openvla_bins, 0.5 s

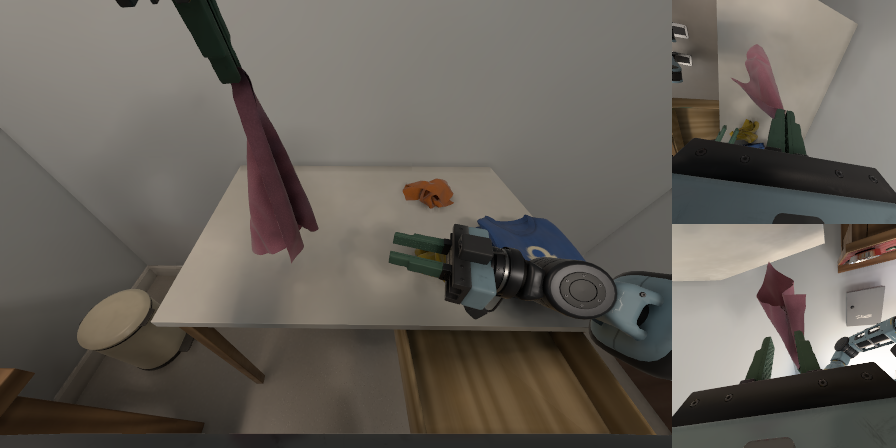R 100 39 353, -94 -20 29, -34 68 -64, 30. L -113 -163 231, 5 37 93, -2 -93 37, 2. Base. Head 0 46. Camera 1293, 0 -70 -72

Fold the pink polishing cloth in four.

128 128 128 128 128 128 69 128 128 128 128 128 128 0 128 128 128 128 128
